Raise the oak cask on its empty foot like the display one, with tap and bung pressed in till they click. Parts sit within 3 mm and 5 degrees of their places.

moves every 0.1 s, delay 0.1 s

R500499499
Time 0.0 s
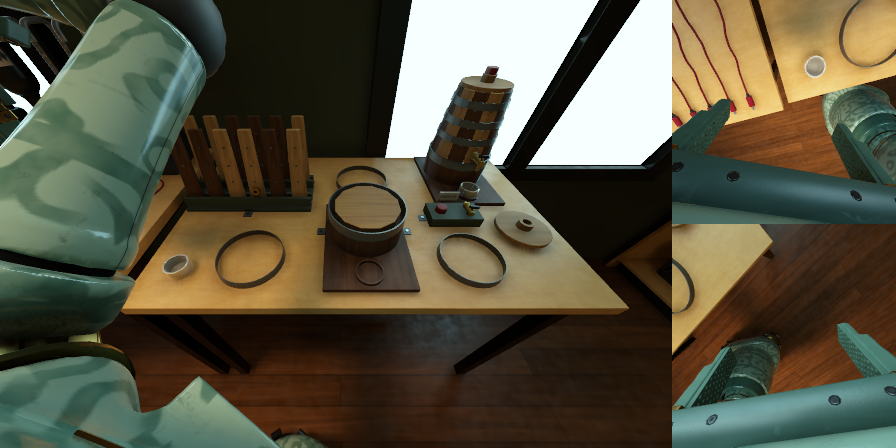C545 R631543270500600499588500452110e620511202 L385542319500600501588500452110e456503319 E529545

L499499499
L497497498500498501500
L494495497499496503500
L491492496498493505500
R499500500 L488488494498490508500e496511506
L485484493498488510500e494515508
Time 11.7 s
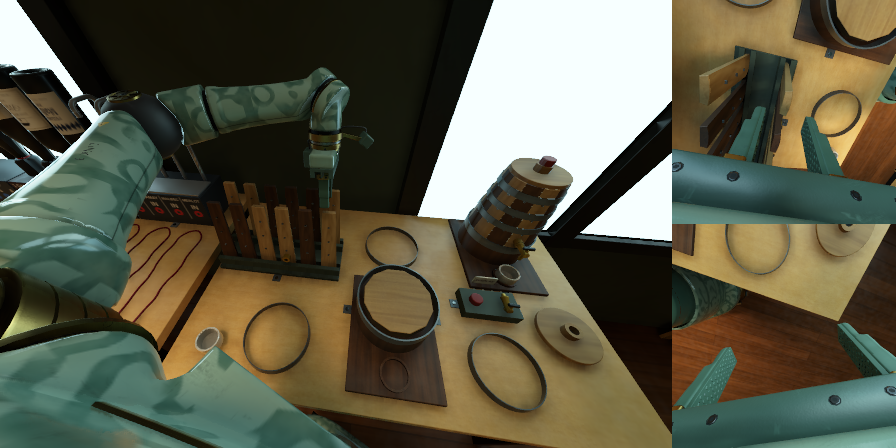C545 R610578248501600500590499543110e625533178 L489586350498599484488484402040e425533330 E529545

hold
hold
hold
L502509497501500500495
L504519494501501500486
L504527493
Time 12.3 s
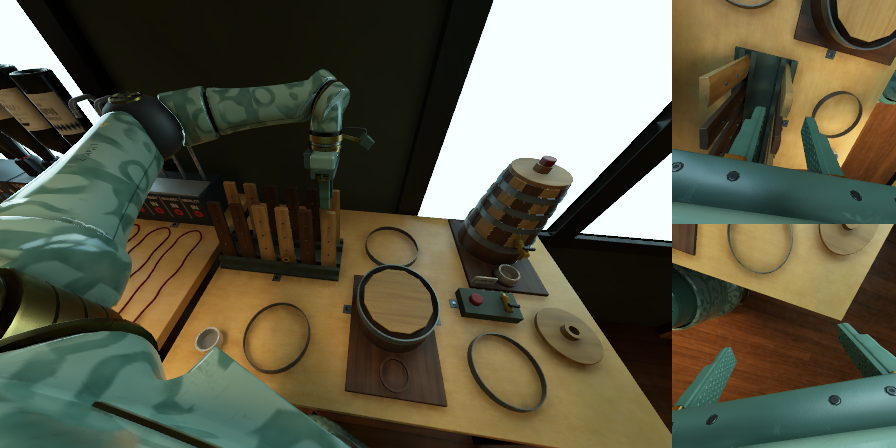C545 R610578248500600500590500543110e625533178 L490588350498599485488484402026e425535330 E529545

L502528494500500500496
L500524495
L499516496
L500507498
L500502500500500499478
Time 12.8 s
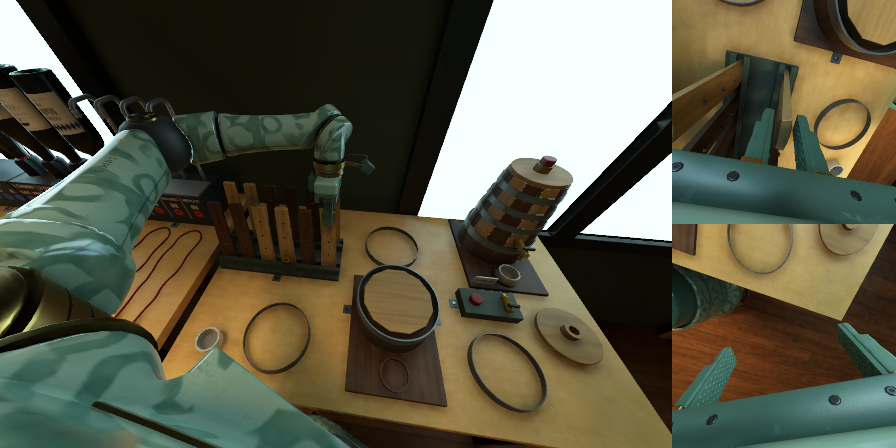C545 R610578248500600500590500543110e625533178 L491600347497599484487484402022e425540330 E529545

L500500500
hold
hold
L500498500
L500490500
L501479500501502500500
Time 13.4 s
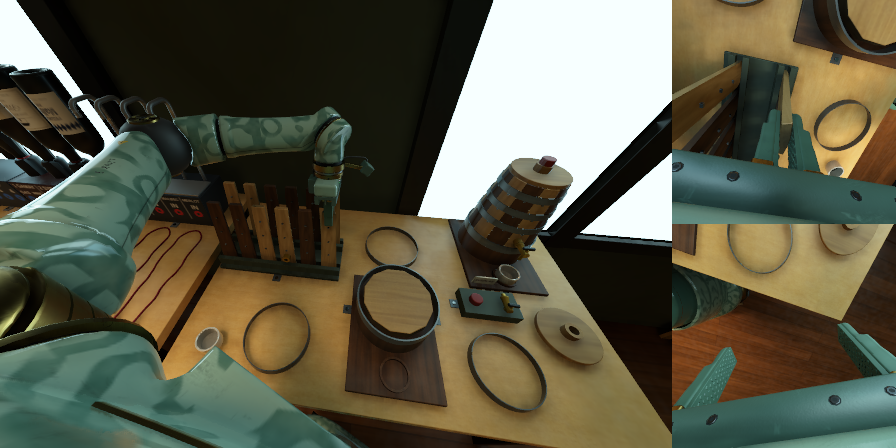C545 R610578248500600500590500543110e625533178 L491599347498599484487484402010e425540330 E529545

L503469498501510499500
L506465495502520498500
L511468490503530496500
L515475485503535496500
L517480482503537497500
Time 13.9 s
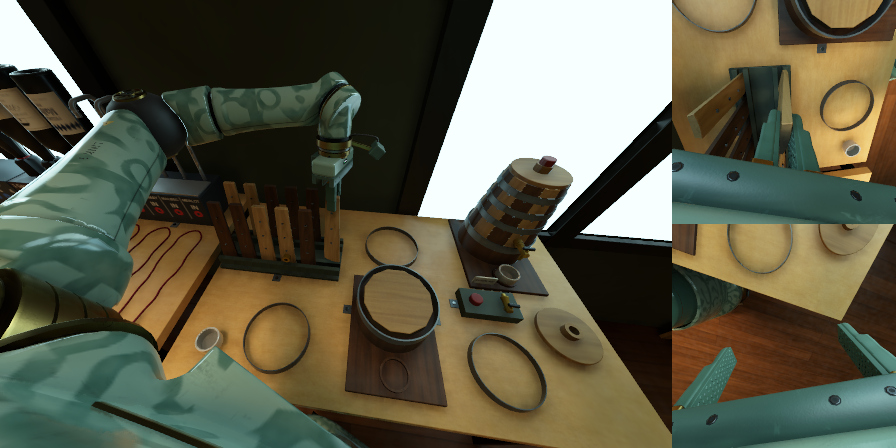C545 R610578248500600500590500543110e625533178 L496583343497599489444489418010e427531330 E529545

L518482481503538498500
L518483481502538498500
L518484480502538498500
L519486479502538499500
L519488479502538499500
